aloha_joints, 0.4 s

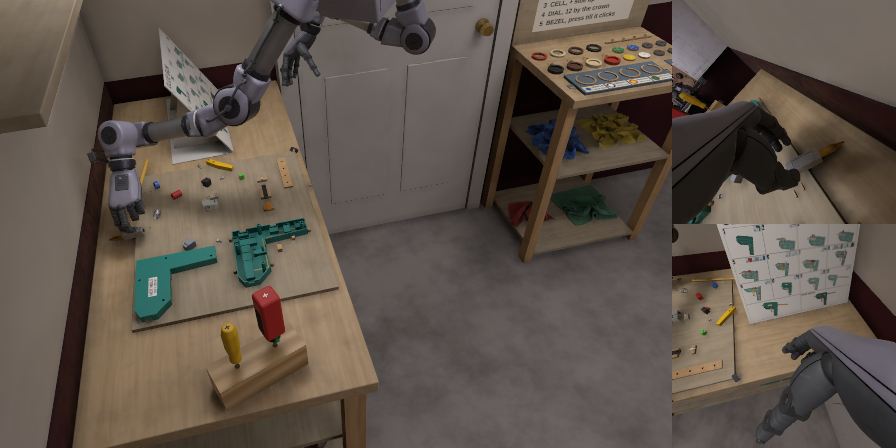R joints -29 1 136 -157 91 -165, 222 -64 1048, -37 43 -82, 92 6 -39, 96, tips 15 -12 123, 26 105 124, 5 106 125, -16 106 122, -40 102 103. L joints 23 21 51 -15 -88 106, 430 571 924, -5 -3 -100, 43 -90 1, 35, tips 15 -22 125, 23 -72 126, 5 -71 125, -11 -40 67, -27 -37 60. Torso joints 730. Base. Camera -475 1311 1846, 29 -67 -68, -93 -37 -4
[0.399, 0.365, 0.885, -0.267, -1.537, 1.844, 0.37, 0.015, -0.022, 0.125, 0.023, -0.072, 0.126, 0.005, -0.071, 0.125, -0.011, -0.040, 0.067, -0.027, -0.037, 0.060, -0.503, 0.022, 2.377, -2.734, 1.583, -2.884, 1.00, 0.015, -0.012, 0.123, 0.026, 0.105, 0.124, 0.005, 0.106, 0.125, -0.016, 0.106, 0.122, -0.040, 0.102, 0.103, 0.730, 0.000, 0.000, 0.000]

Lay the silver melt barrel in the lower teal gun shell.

[0.380, 0.361, 0.913, -0.279, -1.523, 1.837, 0.24, 0.015, -0.030, 0.123, 0.022, -0.066, 0.125, 0.005, -0.066, 0.124, -0.011, -0.040, 0.065, -0.027, -0.038, 0.059, -0.503, 0.023, 2.377, -2.733, 1.583, -2.883, 1.00, 0.015, -0.012, 0.123, 0.026, 0.105, 0.124, 0.005, 0.106, 0.125, -0.016, 0.106, 0.122, -0.040, 0.102, 0.103, 0.730, 0.000, 0.000, 0.000]
